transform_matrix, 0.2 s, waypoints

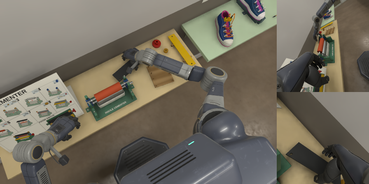R 596 -188 887, 0 0 -100, 97 26 0, 76, tips 15 1 124, 21 93 125, 4 92 126, -12 93 122, -27 94 107. L 362 221 1040, 0 0 -100, -51 86 0, 34, tips 15 -22 125, 21 -71 126, 4 -71 126, -12 -72 122, -27 -74 109. Base. Camera 140 46 1908, 26 -18 -95, -49 -87 2
right matrix: -0.259 0.966 0.001 0.596 0.966 0.259 -0.001 -0.188 -0.002 0.001 -1.000 0.887; gripper: 0.076; thumb: 0.015 0.001 0.124; index: 0.021 0.093 0.125; middle: 0.004 0.092 0.126; ring: -0.012 0.093 0.122; little: -0.027 0.094 0.107
left matrix: -0.862 -0.507 -0.003 0.362 -0.507 0.862 0.003 0.221 0.001 0.004 -1.000 1.040; gripper: 0.034; thumb: 0.015 -0.022 0.125; index: 0.021 -0.071 0.126; middle: 0.004 -0.071 0.126; ring: -0.012 -0.072 0.122; little: -0.027 -0.074 0.109
base: 0.000 0.000 0.000

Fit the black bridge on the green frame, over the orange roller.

right matrix: -0.259 0.966 0.002 0.596 0.966 0.259 0.000 -0.187 -0.001 0.002 -1.000 0.871; index: 0.021 0.092 0.125; little: -0.027 0.094 0.108
left matrix: -0.862 -0.507 -0.003 0.362 -0.507 0.862 0.002 0.221 0.001 0.003 -1.000 1.040; thumb: 0.015 -0.023 0.125
